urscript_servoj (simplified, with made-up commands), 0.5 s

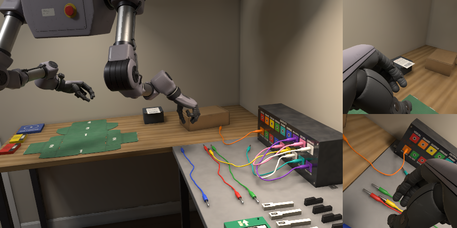R joints -44 5 117 -35 -58 84, 204 -372 168, 9 3 -100, 46 -89 1, 21, tips 15 29 125, 22 65 125, 5 65 126, -11 40 66, -27 37 59. L joints -43 5 135 52 -46 -11, 259 132 253, 11 -66 -75, -97 8 -21, 22, tips 15 -28 124, 22 -65 125, 5 -66 125, -11 -40 66, -27 -38 59. Torso joints 685. Base. Camera -1059 -667 596, 92 27 -29, 26 -96 -6
right: servoj([-0.7624, 0.0897, 2.0464, -0.6056, -1.0110, 1.4576])
right: rq_move(198)
right: set_thumb([0.015, 0.029, 0.125])
right: set_index([0.022, 0.065, 0.125])
right: set_middle([0.005, 0.065, 0.126])
right: set_ring([-0.011, 0.040, 0.066])
right: set_little([-0.027, 0.037, 0.059])
left: servoj([-0.7578, 0.0941, 2.3483, 0.9013, -0.7971, -0.1970])
left: rq_move(196)
left: set_thumb([0.015, -0.028, 0.124])
left: set_index([0.022, -0.065, 0.125])
left: set_middle([0.005, -0.066, 0.125])
left: set_ring([-0.011, -0.040, 0.066])
left: set_little([-0.027, -0.038, 0.059])
set_torso([0.685])
set_base([0.000, 0.000, 0.0000])

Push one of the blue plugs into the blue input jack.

right: servoj([-0.7623, 0.0866, 2.0459, -0.6069, -1.0091, 1.4564])
right: set_ring([-0.012, 0.040, 0.066])
left: servoj([-0.7579, 0.0975, 2.3487, 0.9004, -0.7958, -0.1941])
left: set_thumb([0.014, -0.029, 0.125])
left: set_middle([0.005, -0.067, 0.125])
set_base([0.000, 0.022, 0.0156])
